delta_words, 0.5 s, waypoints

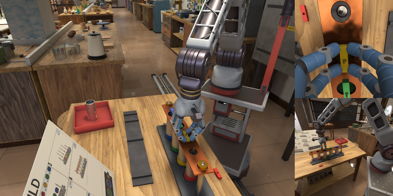R 123 428 517, 0 100 0, -99 0 -14, 7, tips 19 -12 146, 18 11 146, -18 13 146, -18 -10 146. Base. Camera 572, -1 48 88, 100 2 0

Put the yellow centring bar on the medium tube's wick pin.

R right 0 open 2t500499500i500501500m500501500r500499500 B500500500
